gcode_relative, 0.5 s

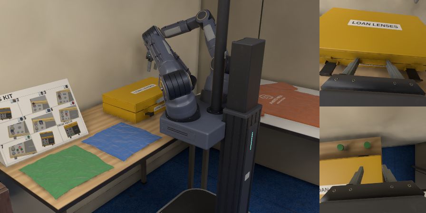R 617 -278 181, 22 1 -98, 2 -100 0, 55. L 375 -98 82, 79 1 -61, 2 -100 0, 80. Base. Camera -753 1290 778, 59 -71 -38, -77 -64 0

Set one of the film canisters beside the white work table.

T1 G91 G1 X72.0 Y21.2 Z-42.6
T2 G91 G1 X0.0 Y0.0 Z0.0 A0.0 B0.0 C0.0 S73.8
